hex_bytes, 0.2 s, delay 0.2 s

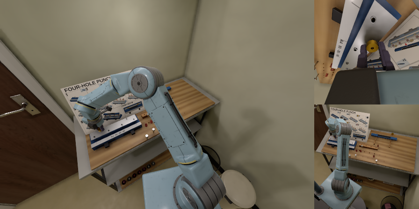R -321 555 356, 0 100 0, -96 0 27, 25. Head -12 45. Camera 641, 0 71 71, 100 0 0

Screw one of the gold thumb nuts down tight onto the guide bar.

83A81080E823800D14FFF800800
